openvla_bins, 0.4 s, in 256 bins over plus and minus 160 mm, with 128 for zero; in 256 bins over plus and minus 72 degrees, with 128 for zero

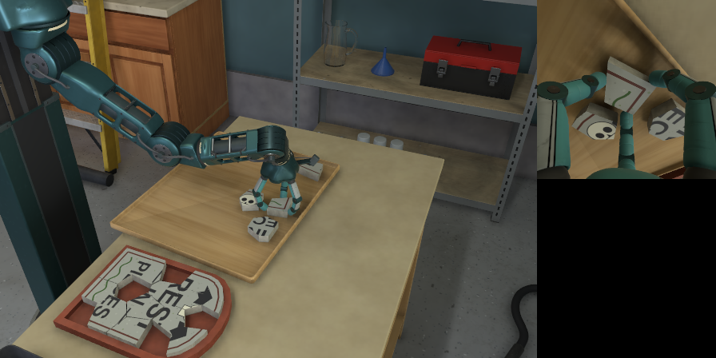R 30 63 1388, 2 81 59, -28 57 -77, 60, tips 0 -36 153, 34 20 153, -35 20 153. Base. Camera 899, -2 -81 -59

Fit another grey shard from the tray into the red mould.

128 125 126 128 128 128 70 128 134 125 114 120 124 141 120 124 128 128 128
